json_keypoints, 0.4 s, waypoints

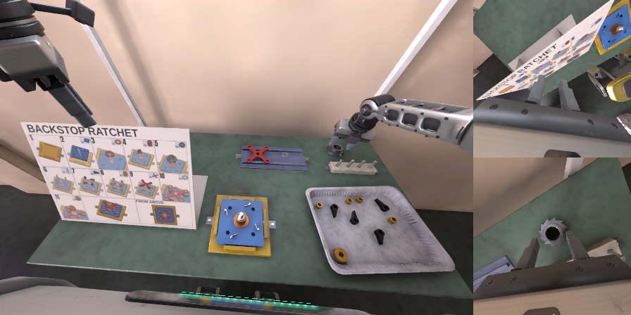R 593 -381 51, 25 -7 -97, -28 -96 0, 54. L 345 304 331, 0 0 -100, -73 -68 0, 30. Base. Head 4 50. Camera 117 5 505, 64 4 -77, 7 -100 0
{"right": {"points": [563.3, -372.3, 167.2, 603.0, -345.1, 51.3, 582.5, -416.1, 51.2]}, "left": {"points": [345.6, 303.4, 451.5, 327.1, 286.8, 331.5, 363.4, 320.5, 331.5]}, "base": [0.0, 0.0, 0.000], "head": [0.068, 0.872]}

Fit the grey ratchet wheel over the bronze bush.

{"right": {"points": [569.9, -375.7, 144.7, 609.9, -348.9, 28.8, 588.8, -419.7, 28.7]}, "left": {"points": [345.6, 303.6, 451.5, 327.1, 286.8, 331.5, 363.4, 320.6, 331.4]}, "head": [0.065, 0.872]}
